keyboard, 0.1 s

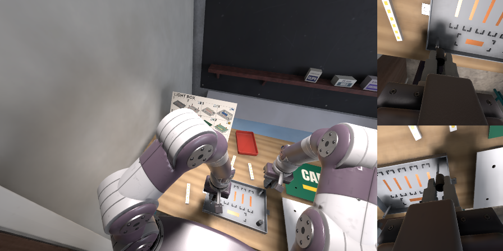R 368 664 303, 0 100 0, 95 0 -31, 16. L 112 666 248, 0 100 0, 95 0 -32, 16. Base. Camera 793, 0 70 72, 100 0 0

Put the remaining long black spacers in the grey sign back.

R> x6 L> x6 B -3 4 -0.1
